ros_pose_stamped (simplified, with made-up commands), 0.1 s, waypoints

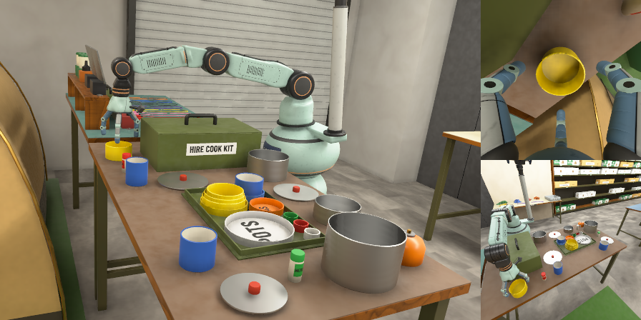R 691 -65 91, 2 -1 -100, 96 26 2, 121, tips 0 -68 147, 59 34 147, -59 34 147. Base. Camera 965 1519 490, -43 -86 -28, -90 42 9
pose: {position: {x: 0.6905, y: -0.0654, z: 0.0907}, orientation: {x: 0.607, y: 0.794, z: 0.002, w: 0.012}}
gripper: {position: 0.1207}
thumb: {thumb_x: 0.0000, thumb_y: -0.0682, thumb_z: 0.1467}
index: {index_x: 0.0594, index_y: 0.0342, index_z: 0.1470}
middle: {middle_x: -0.0590, middle_y: 0.0342, middle_z: 0.1470}
base: {forward: 0.0000, left: 0.0000, turn_left: 0.000}

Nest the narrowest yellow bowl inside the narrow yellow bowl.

pose: {position: {x: 0.6906, y: -0.0653, z: 0.0817}, orientation: {x: 0.607, y: 0.794, z: 0.002, w: 0.012}}
gripper: {position: 0.1177}
thumb: {thumb_x: 0.0000, thumb_y: -0.0662, thumb_z: 0.1467}
index: {index_x: 0.0574, index_y: 0.0332, index_z: 0.1470}
middle: {middle_x: -0.0570, middle_y: 0.0332, middle_z: 0.1470}
base: {forward: 0.0000, left: -0.0004, turn_left: 0.000}
